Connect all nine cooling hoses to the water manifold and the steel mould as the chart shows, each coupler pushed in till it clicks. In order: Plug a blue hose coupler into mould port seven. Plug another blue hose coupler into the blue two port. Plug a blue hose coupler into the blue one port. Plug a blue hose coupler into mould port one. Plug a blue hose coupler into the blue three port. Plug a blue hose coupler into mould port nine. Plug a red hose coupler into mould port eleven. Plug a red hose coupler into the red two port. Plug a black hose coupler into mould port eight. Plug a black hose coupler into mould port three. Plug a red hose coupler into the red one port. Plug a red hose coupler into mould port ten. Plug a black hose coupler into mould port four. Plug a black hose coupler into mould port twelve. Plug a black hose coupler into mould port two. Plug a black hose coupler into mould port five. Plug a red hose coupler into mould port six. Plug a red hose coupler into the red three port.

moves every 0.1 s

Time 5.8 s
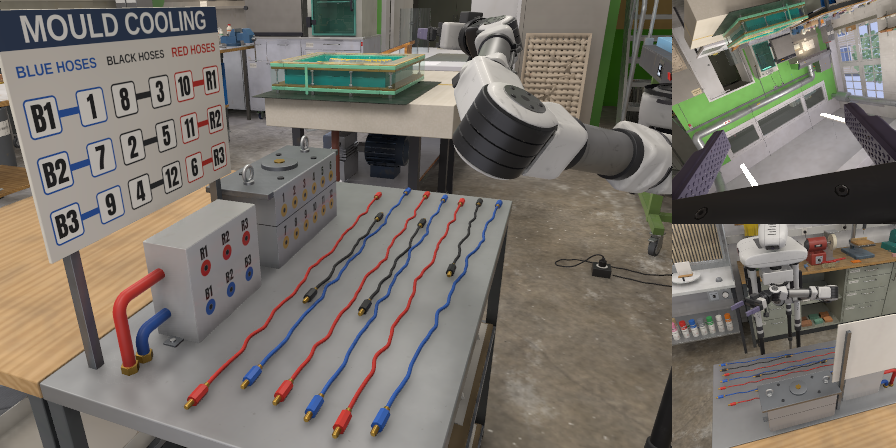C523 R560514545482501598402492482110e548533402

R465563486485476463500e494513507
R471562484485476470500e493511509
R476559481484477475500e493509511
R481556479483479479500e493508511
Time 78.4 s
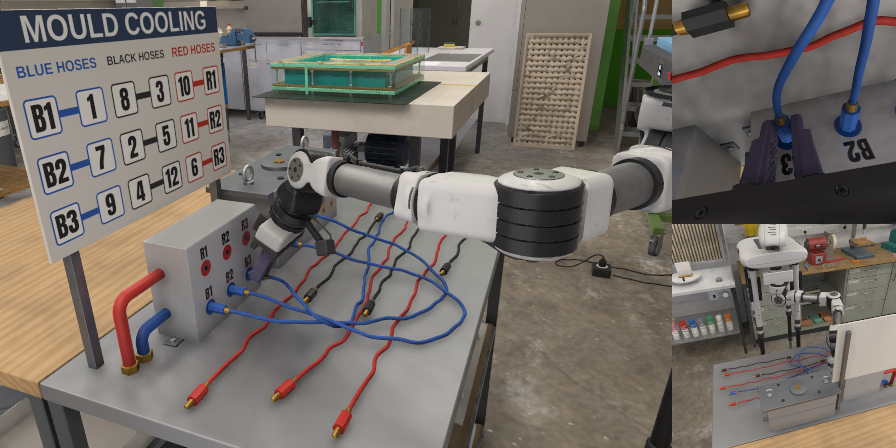C523 R464609461454587518463500407014e555553387

R491500504
R490500504
R490500505
R488500506
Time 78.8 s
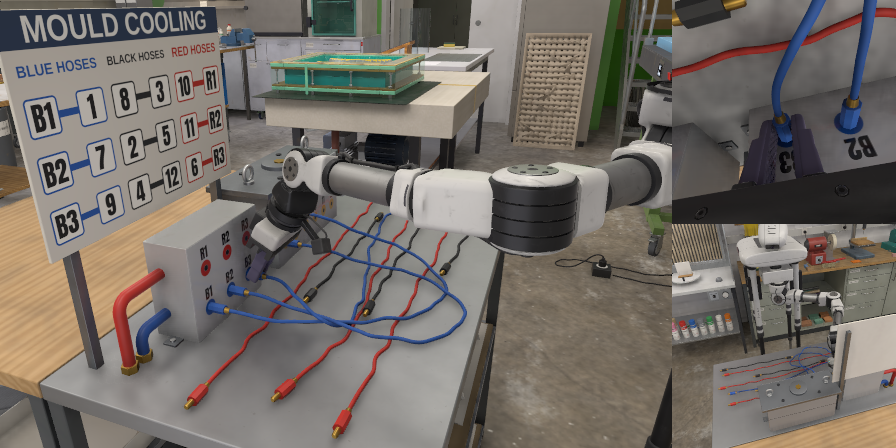C523 R462609461455588518463500407016e553552388

R489500505
hold
R499501500500500500500
R499500501501500501500
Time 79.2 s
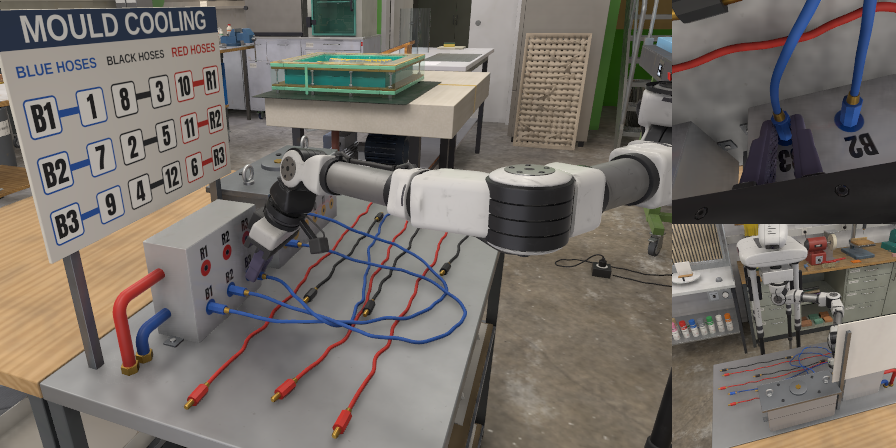C523 R462609462456588518462500407015e553552389

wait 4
R500500500500500500500
hold
hold
hold
R500500500500500500515
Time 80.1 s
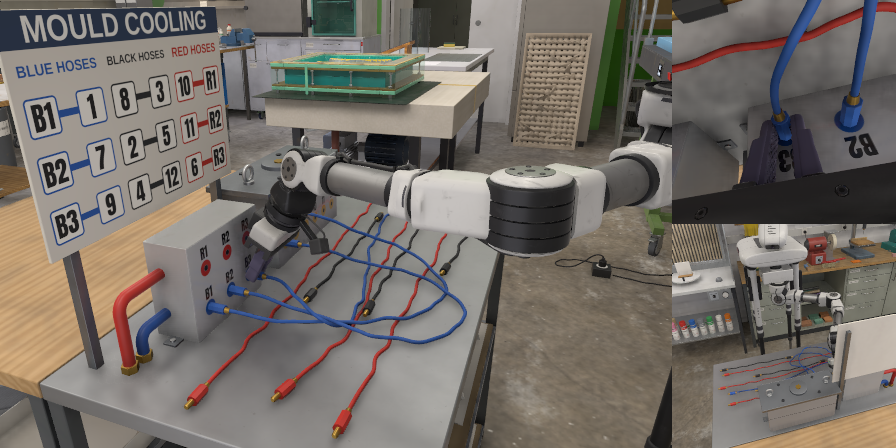C523 R462609462455587518462500407014e553552389

R500500500500500500511
hold
hold
hold
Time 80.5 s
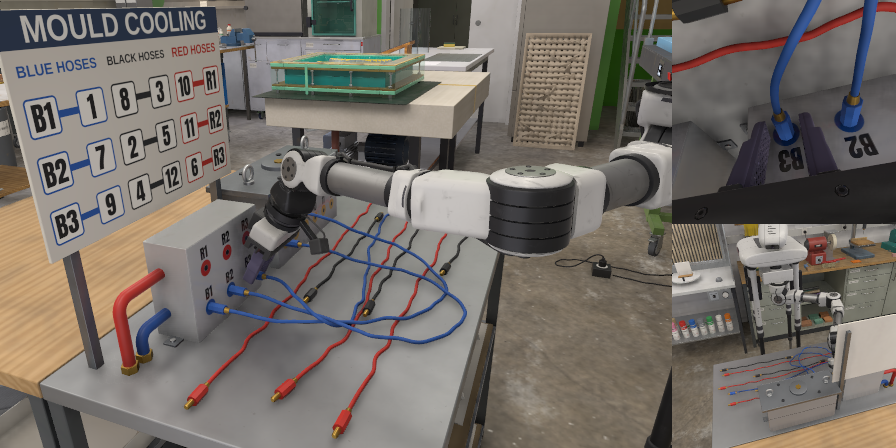C523 R462609462455587518462500407029e553552389

R503491499500500501500
R506479498500501500500
R511464497500505500500
R515454497500510499500e511479488
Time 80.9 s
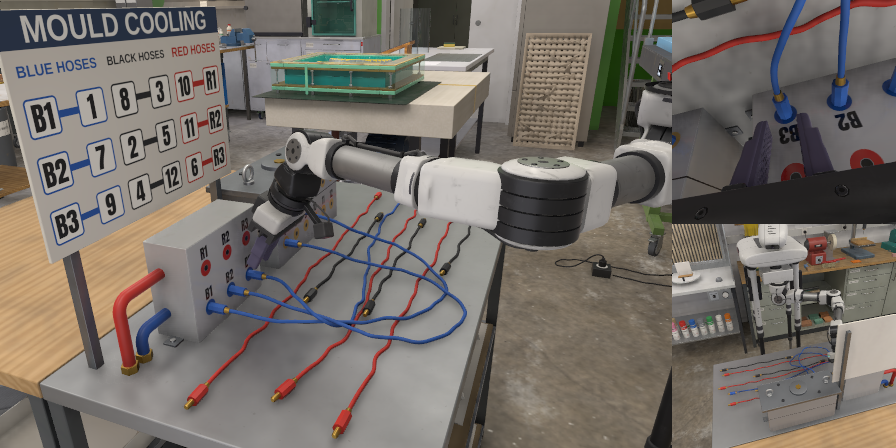C523 R465599461455587520458500409025e555549386

R520450502501514500500e512477488
R524452510501516500500
R528465524500516499500
R529478537500515499500e497492505
